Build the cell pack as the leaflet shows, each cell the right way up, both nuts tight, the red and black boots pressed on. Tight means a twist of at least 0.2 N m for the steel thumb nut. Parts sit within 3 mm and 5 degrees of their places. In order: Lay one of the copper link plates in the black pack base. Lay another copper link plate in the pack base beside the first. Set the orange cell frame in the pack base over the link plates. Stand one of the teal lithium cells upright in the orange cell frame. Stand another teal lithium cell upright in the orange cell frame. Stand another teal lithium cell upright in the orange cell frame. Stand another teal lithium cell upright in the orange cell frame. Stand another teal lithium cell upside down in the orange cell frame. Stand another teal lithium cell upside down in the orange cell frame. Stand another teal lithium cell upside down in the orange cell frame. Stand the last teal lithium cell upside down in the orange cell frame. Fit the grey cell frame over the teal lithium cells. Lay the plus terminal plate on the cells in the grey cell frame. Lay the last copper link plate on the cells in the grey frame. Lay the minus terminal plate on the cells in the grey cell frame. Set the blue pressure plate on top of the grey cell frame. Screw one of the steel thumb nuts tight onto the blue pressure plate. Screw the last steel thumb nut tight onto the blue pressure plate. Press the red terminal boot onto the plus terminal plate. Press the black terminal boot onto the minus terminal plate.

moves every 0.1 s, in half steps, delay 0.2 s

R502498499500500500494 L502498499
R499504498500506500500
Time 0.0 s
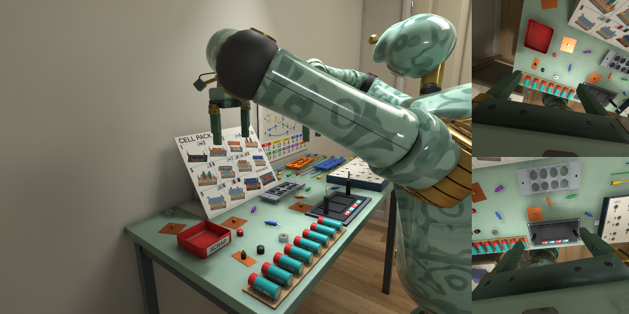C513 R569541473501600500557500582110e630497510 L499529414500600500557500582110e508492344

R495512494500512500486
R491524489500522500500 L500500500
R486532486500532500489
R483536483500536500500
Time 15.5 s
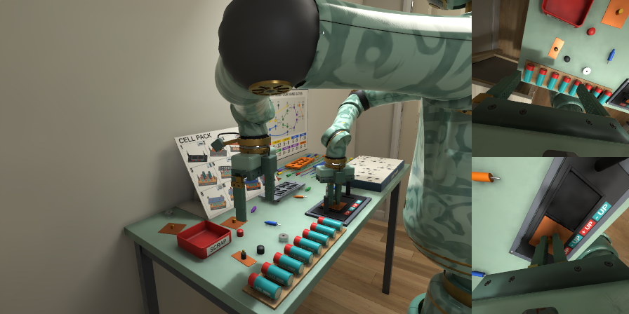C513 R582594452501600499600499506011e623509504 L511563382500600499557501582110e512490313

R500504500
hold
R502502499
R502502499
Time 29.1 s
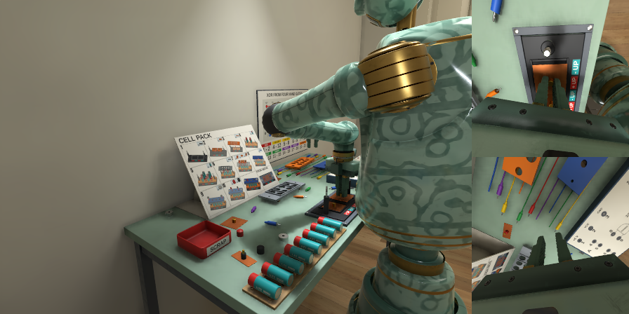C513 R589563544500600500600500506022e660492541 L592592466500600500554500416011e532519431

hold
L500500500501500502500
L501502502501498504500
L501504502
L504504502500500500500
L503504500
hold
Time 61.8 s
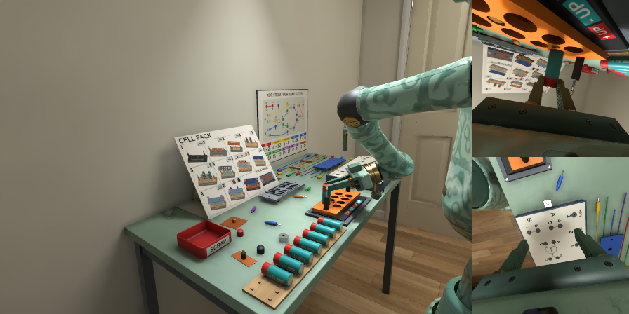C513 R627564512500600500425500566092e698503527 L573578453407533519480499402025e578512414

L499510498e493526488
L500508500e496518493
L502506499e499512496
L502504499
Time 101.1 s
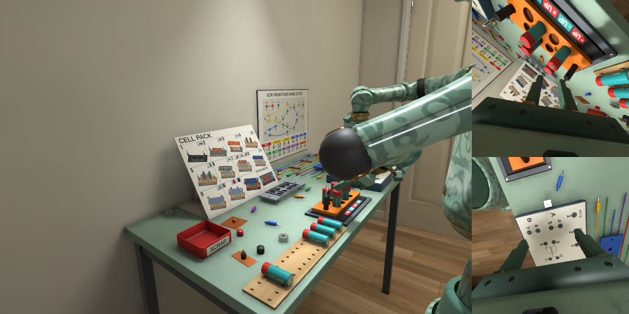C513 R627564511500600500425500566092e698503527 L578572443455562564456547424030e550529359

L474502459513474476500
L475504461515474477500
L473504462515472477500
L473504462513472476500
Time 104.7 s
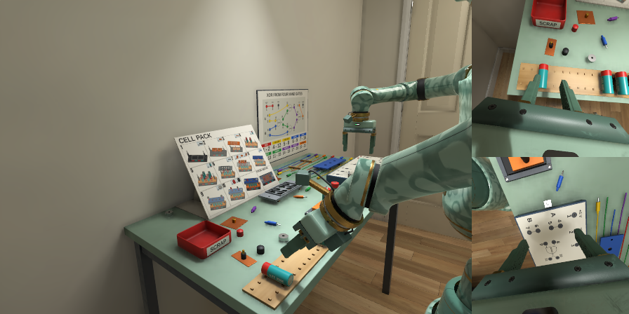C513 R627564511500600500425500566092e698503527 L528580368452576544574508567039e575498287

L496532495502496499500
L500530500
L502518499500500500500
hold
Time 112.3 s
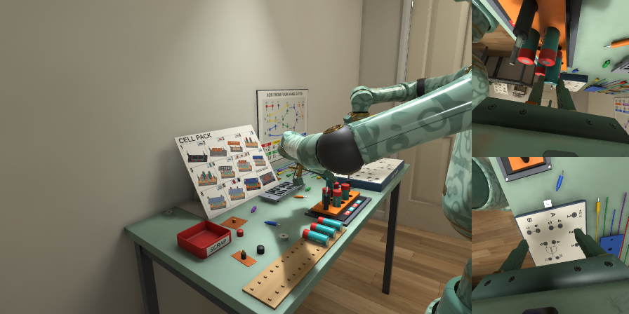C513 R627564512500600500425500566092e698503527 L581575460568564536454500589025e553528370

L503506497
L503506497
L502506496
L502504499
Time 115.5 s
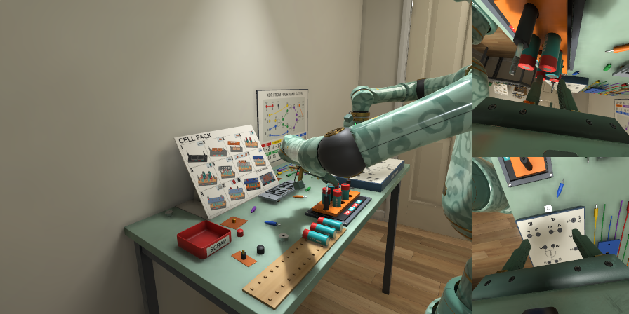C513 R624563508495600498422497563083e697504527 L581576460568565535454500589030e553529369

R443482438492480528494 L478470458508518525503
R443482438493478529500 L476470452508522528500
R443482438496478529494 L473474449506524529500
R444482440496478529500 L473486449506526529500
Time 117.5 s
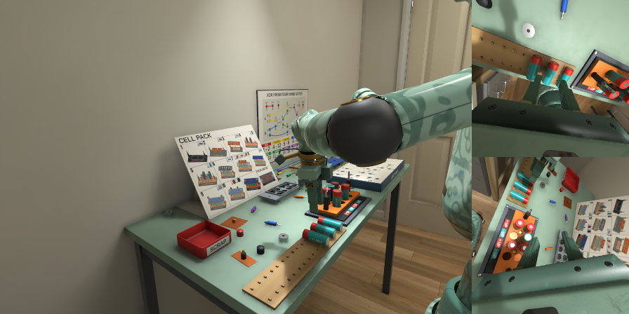C513 R580550463436570470423439520045e674518522 L553578411509600505555491583036e546515337

L491528484496510508500
L496534493
L500532497
hold
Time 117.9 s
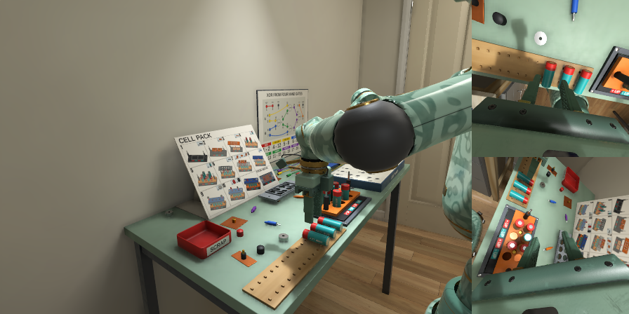C513 R580550463436571470423439520045e674518522 L549583405500600500566500575039e547517334

L500504500
hold
hold
hold
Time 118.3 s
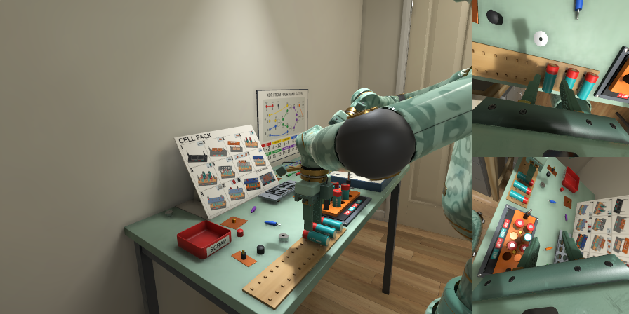C513 R580550463436571470423439520045e674518522 L549587405499600500567501575039e548519334

L500514503500500497496
L498528504
L498532504
L497528503
L498524501
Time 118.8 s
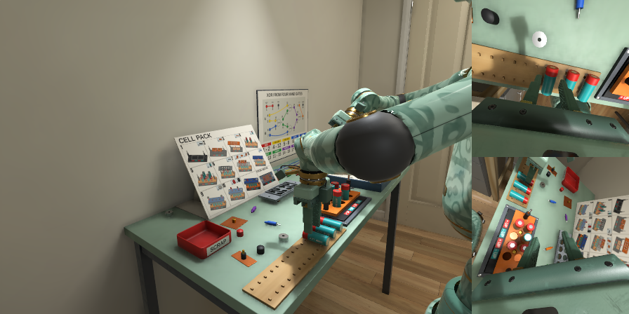C513 R580550463436571470423439520045e674518522 L549590405501600500567500575035e548521335

L500520500
L502512499
hold
hold
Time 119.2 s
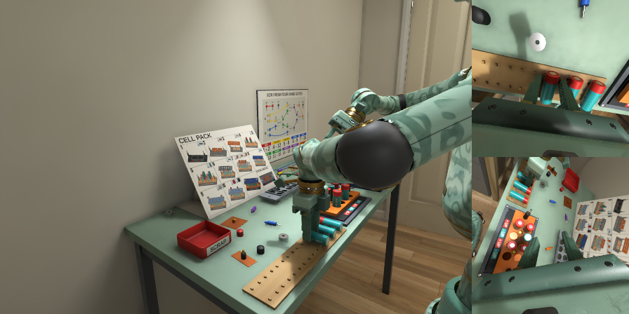C513 R580550463436571470423439520045e674518522 L548596406501600500567500574035e549523336

L500498500500500500465
hold
hold
hold
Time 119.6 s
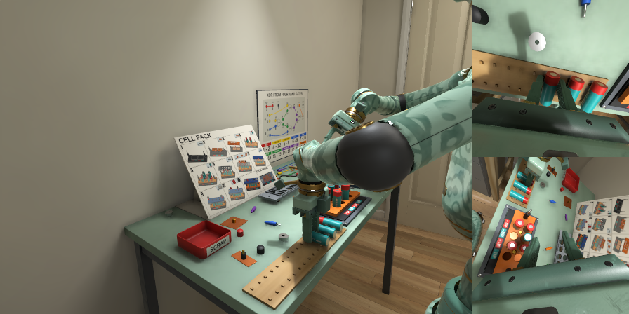C513 R580550463436571470423439520045e674518522 L548597406501600500567500574025e549524336

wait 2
L502478499
L503456500500498500500
L504438507500496497500
L506434513500492494500
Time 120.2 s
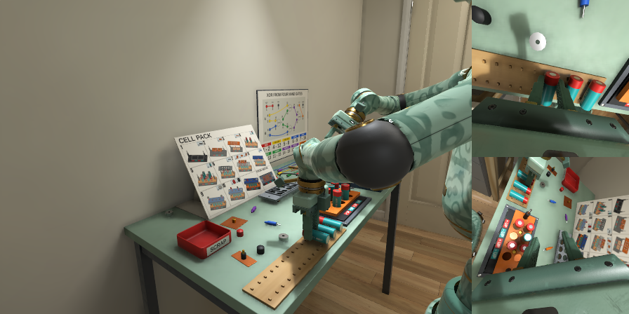C513 R580550463436571470423439520045e674518522 L548594406500600500567500575025e549523335

L511446522502486490500
L514464532503480487500
L518476543503474482500
L519480547505470481500
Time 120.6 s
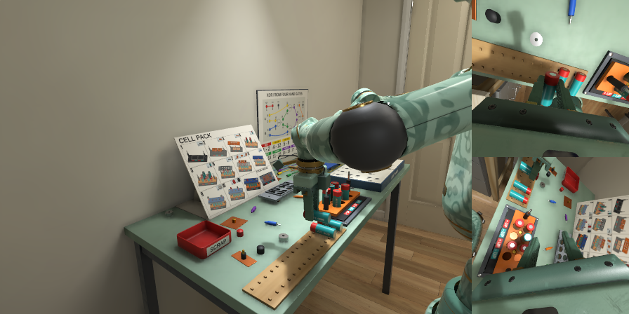C513 R580550463436571470423439520045e674518522 L550582409506600502560495580025e547517336

L520482549505470481500
R502498499 L521482547505470481500
L521480547503470479500
L520480549502472477500
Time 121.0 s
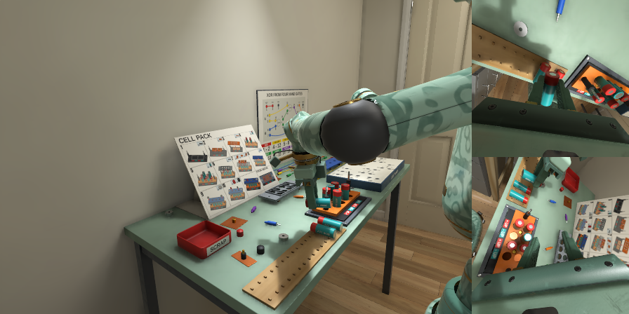C513 R580550463436571470423439520045e674518522 L553578418517598506543487589025e546516343

L520480549502472477500
L520482549499470477500
L519480547498472478500
L520480549499472477500
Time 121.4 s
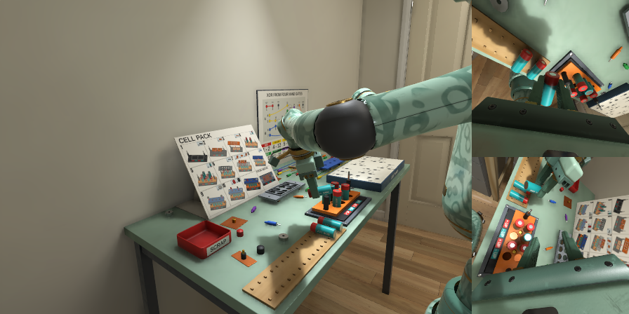C513 R580550463436571470423439520045e674518522 L558574430532594513517481597025e545516350

L520480549498472476500
L521480547495472475500
L520478549495474475500
L519480547495474475500
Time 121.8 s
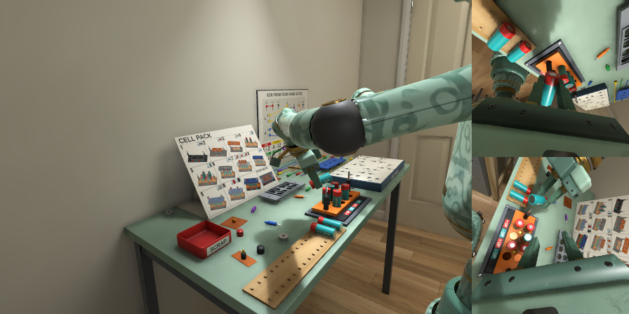C513 R580550463436571470423439520045e674518522 L562571439543588518496482598025e546516357

L519480547494474474500
L519480547492476475500
L519480544494478477500
L518482540495480478500
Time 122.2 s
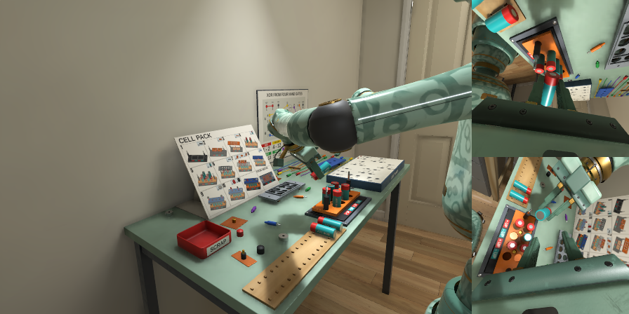C513 R580550463436571470423439520045e674518522 L567566450556579524472491596025e547516365

L512486529496484483500
L508490519497490490500
L505494509499494496500
hold
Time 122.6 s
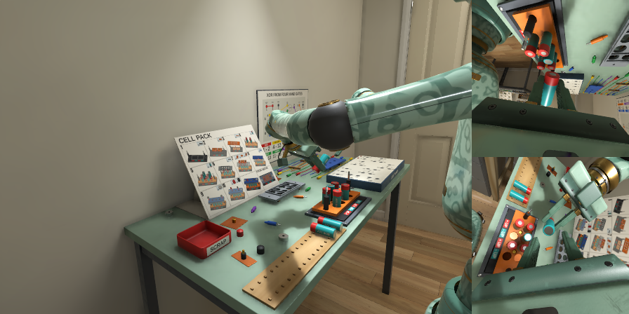C513 R580550463436571470423439520045e674518522 L570563458564572529459500591025e549517371

hold
hold
hold
R492508494500500500497
R484518487498498501493
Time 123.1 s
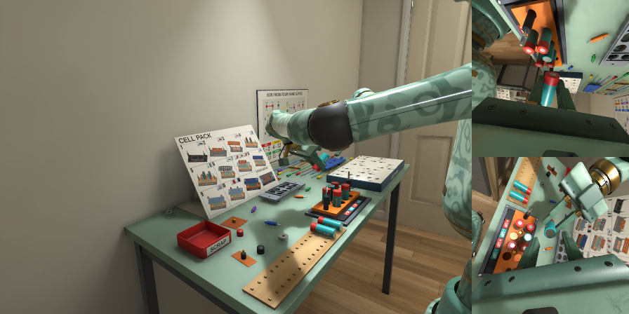C513 R580550463436571470423439520045e674518522 L570563459564571530457500590025e549517372

R480522485
R481520490
R484518490
R485516492
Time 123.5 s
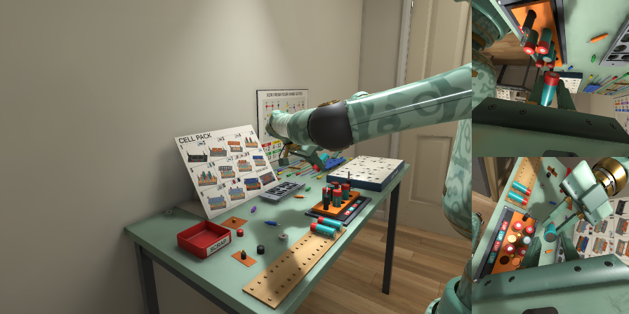C513 R578552462436570469424439519038e671521521 L570563459564571530457500591025e549517372

R492508494
R499502498500500500497
hold
R502500499500500500465
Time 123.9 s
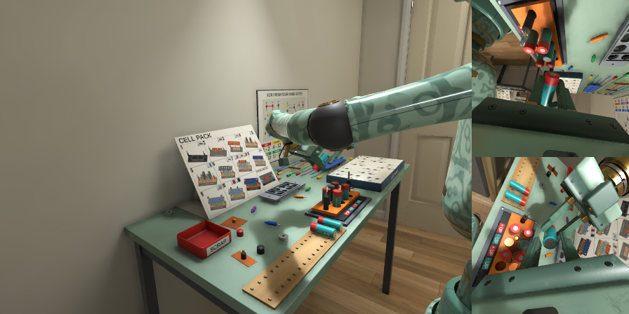C513 R574556460436570469423439519038e668523519 L570563459564571530458500591025e549517372

hold
hold
hold
hold
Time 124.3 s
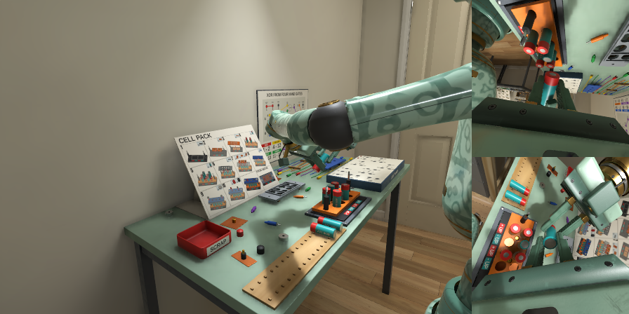C513 R574556460436570469423439519025e668523519 L570563458564571530458500591025e549517372

hold
L500500500500500500517
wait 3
L493490495
L480474488
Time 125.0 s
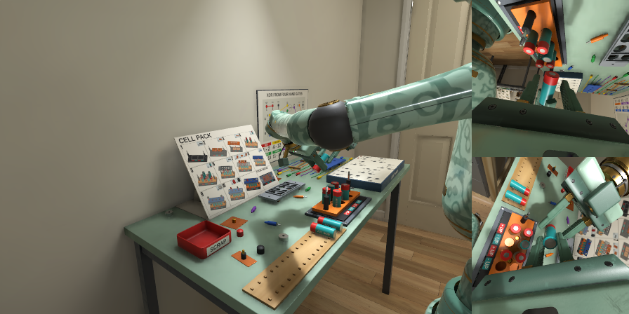C513 R574557460436570469423439519025e668523519 L570563459564571530458500591042e549517372

R503500497502500496500 L468464477498500501500
R507502496505500491500 L465466464497502505500
R512508493510498484500 L466478447493502514500
R515512490515496477500e462464495 L472496429491500523500
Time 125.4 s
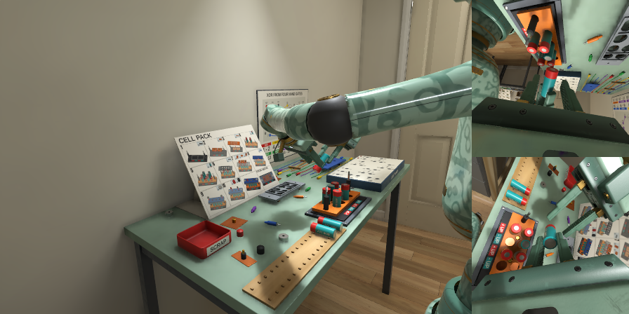C513 R574557460437571469423440519025e668523519 L566559456563572529457500591042e548515370

R519514489518496472500 L476510413488500529500
R522514489518496469500 L475516401484502534500
R524516488518494469500 L474518397483502535500
R522516489518494469500 L472514398483502535500
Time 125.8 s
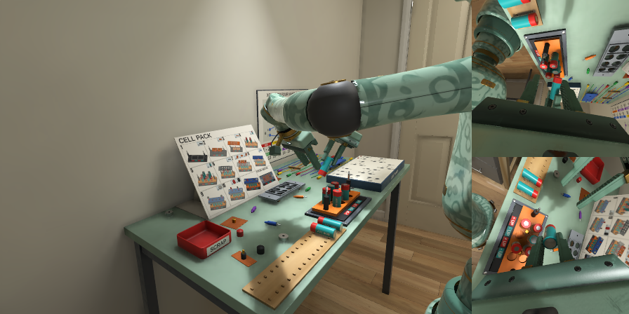C513 R577559458450583475414451512025e661516518 L559557442552582525458499591042e545509358

R524514488518494469500 L472514398481502534500
R525514489520494468500 L472514395480502535500
R525512489518494469500 L473514400483502535500
R522510489517496470500 L474512404483502533500
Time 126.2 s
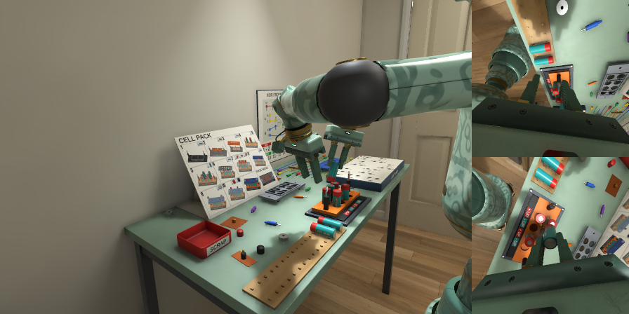C513 R583563455474596487403474502025e650510514 L552561418526596512459500591042e544503342

R519512492514496473500 L477508420486502527500
R515516493512496477500 L485506442488502520500
R510528497508496485500 L490504466492500512500
R506544498 L497502487497500505500
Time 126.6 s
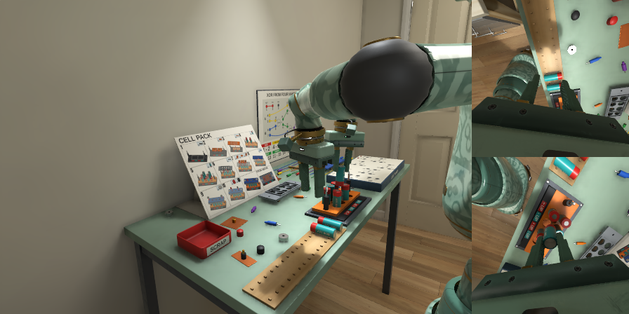C513 R587566453496600497400495497025e640504508 L547563400504600502460500592042e546500328

R502552499
R502546499
R500528500
R502512499
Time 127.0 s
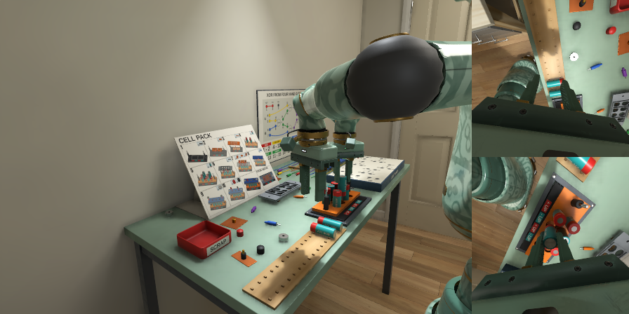C513 R588576453500600500400500495025e637507505 L546563397500600500460500592042e547499325

hold
L502498499
hold
hold
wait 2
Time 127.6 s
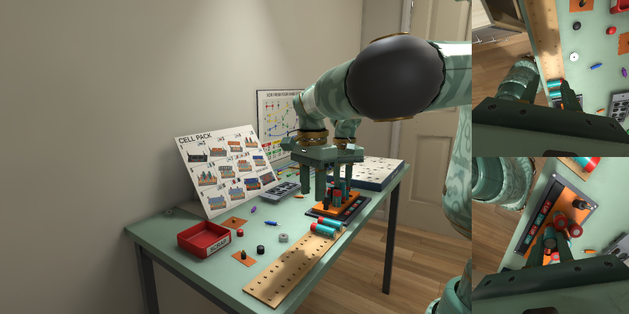C513 R588578453500600500400500495025e637510504 L546563397500600500460500592042e547499325

R501500502
R500502500
R500504500
R500506500
R501506502
R501506502
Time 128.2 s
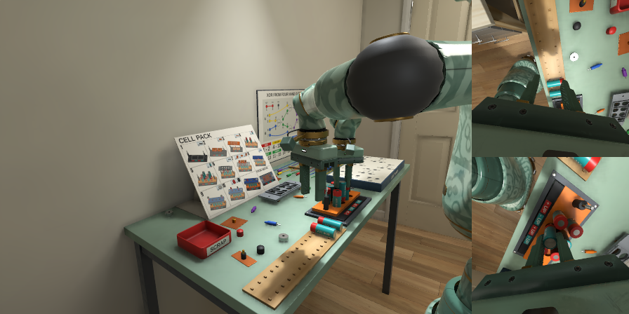C513 R588579453500600500400500495025e637510504 L546563397500600500460500592042e547499325

R502504499
R502504499
R500504500
R500504500
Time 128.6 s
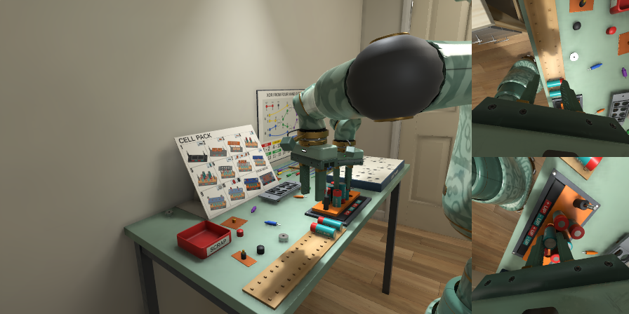C513 R588581453500600500400500495025e638511504 L546563397500600500460500592042e547499325

R502504499
R502506499
R500508500
R500510500
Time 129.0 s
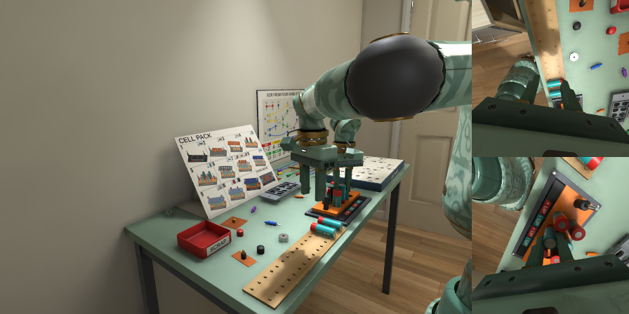C513 R588582453500600500400500495025e638512504 L546563397500600500460500592042e547499325

R502508499
R502506499
hold
R500502500
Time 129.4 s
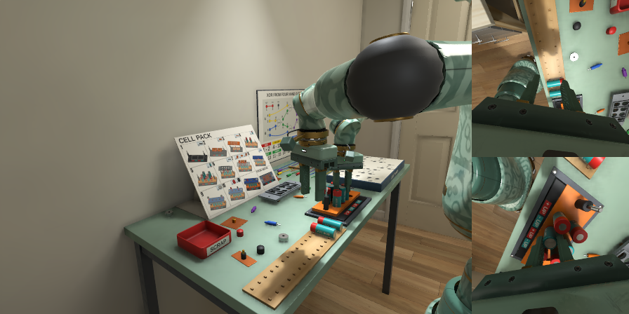C513 R588584453500600500400500495025e638513504 L546563397500600500460500592042e547499325

L500500500
hold
hold
R500500500
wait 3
R500500500500500500510
R500500500500500500505
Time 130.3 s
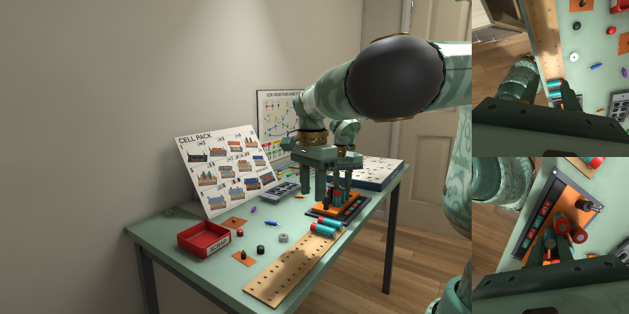C513 R588584453500600500400500495025e638513504 L546563397500600500460500592042e547499325

hold
hold
R502490499 L496498493
R502474499 L486498478
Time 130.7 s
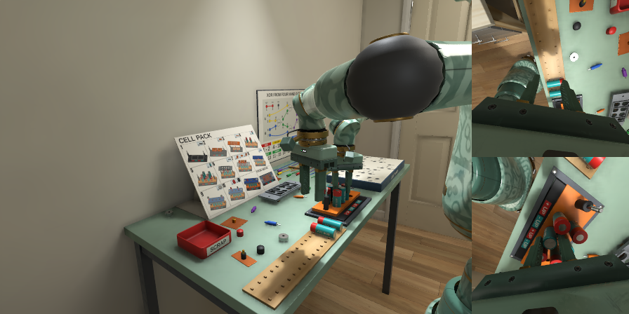C513 R588584453500600500400500495030e638513504 L546563397500600500460500592042e547499325

R499462496501498502500 L472500458
R497466487503494503500 L459500438
R492476475505486503503 L450500425
R488488463509478505500 L445498418
